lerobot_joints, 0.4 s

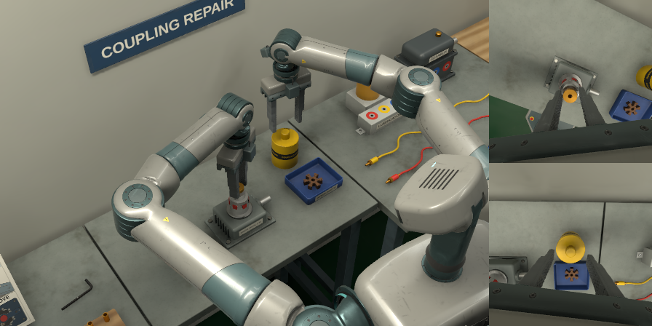R joints 95 12 -89 53 -88 95 -139, 773 -105 154, 0 -1 -100, 0 -100 1, 70. L joints 98 28 -93 95 97 -90 105, 629 118 145, 0 0 -100, 62 -78 0, 37. Torso joints 682. Base. Camera -372 579 1394, 62 -30 -72, -46 -89 -3
{"right_j1.pos": 95.2, "right_j2.pos": 12.3, "right_j3.pos": -88.9, "right_j4.pos": 53.2, "right_j5.pos": -87.6, "right_j6.pos": 95.1, "right_j7.pos": -138.8, "right_grip.pos": 55, "left_j1.pos": 98.2, "left_j2.pos": 28.1, "left_j3.pos": -92.9, "left_j4.pos": 94.9, "left_j5.pos": 96.9, "left_j6.pos": -90.5, "left_j7.pos": 105.2, "left_grip.pos": 29, "t1.pos": 681.8, "forward.pos": 0.0, "left.pos": 0.0, "turn_left.pos": 0.0}

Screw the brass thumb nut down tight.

{"right_j1.pos": 95.2, "right_j2.pos": 12.3, "right_j3.pos": -88.9, "right_j4.pos": 53.3, "right_j5.pos": -87.6, "right_j6.pos": 95.0, "right_j7.pos": -138.8, "right_grip.pos": 55, "left_j1.pos": 99.3, "left_j2.pos": 28.1, "left_j3.pos": -94.6, "left_j4.pos": 95.1, "left_j5.pos": 97.6, "left_j6.pos": -89.1, "left_j7.pos": 156.1, "left_grip.pos": 29, "t1.pos": 682.6, "forward.pos": 0.1, "left.pos": 0.0, "turn_left.pos": 0.0}
